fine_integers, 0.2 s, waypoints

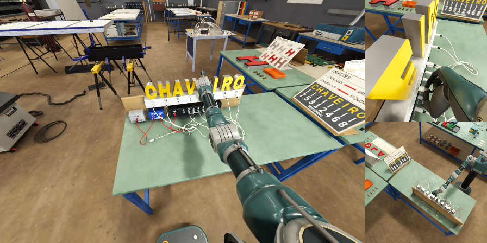R 786 -296 154, 50 23 -84, -6 -95 -30, 0, tips 16 35 106, 18 56 109, 6 45 63, -10 43 56, -22 42 51. Base. Head -11 46. Camera 130 -19 666, 68 -14 -72, -20 -98 0
78565,-29575,15362,-27623,2012,-7255,10,1587,3541,10601,1839,5611,10893,629,4491,6320,-1012,4269,5590,-2237,4155,5103,0,0,0,-2001,7989

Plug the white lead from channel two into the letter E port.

79558,-29470,15539,-27610,1975,-7334,0,2137,5722,9241,2360,3567,9330,625,4494,6312,-1028,4289,5646,-2180,4201,5181,16,-6,4,-1988,7992
